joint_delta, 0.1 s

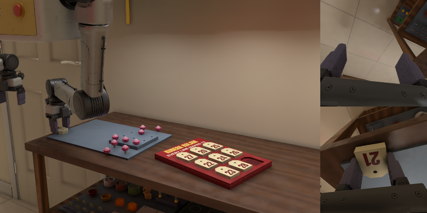R joints 4 -6 -67 88 2 -95 -15, 208 137 29, 0 0 -100, 99 -14 0, 47. L joints -37 19 22 131 28 -98 10, 180 400 118, 0 0 -100, 22 -98 0, 94. Torso joints 490. Camera -797 -981 499, 82 51 -26, 53 -85 -1

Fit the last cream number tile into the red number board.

R496500504527496475511492
